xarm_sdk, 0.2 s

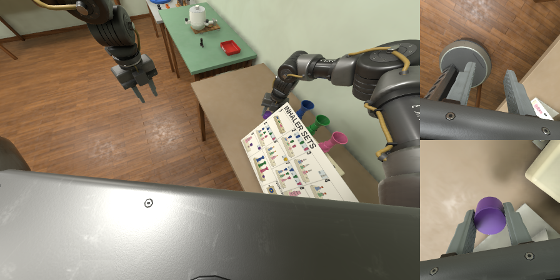R 621 -261 936, 1 0 -100, -26 -96 0, 37. L 471 261 1171, 0 0 -100, 71 -71 0, 40. Camera 115 6 1538, 47 4 -88, 9 -100 0
right.set_servo_cartesian([621.5, -261.1, 935.9, -179.9, -0.5, -15.2])
right.set_gripper_position(285)
left.set_servo_cartesian([470.8, 261.3, 1170.7, 179.8, -0.1, 45.0])
left.set_gripper_position(309)

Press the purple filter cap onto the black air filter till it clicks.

right.set_servo_cartesian([613.5, -281.0, 988.7, -180.0, -0.2, -15.2])
right.set_gripper_position(200)
left.set_servo_cartesian([470.7, 261.2, 1170.8, 179.8, -0.1, 45.2])
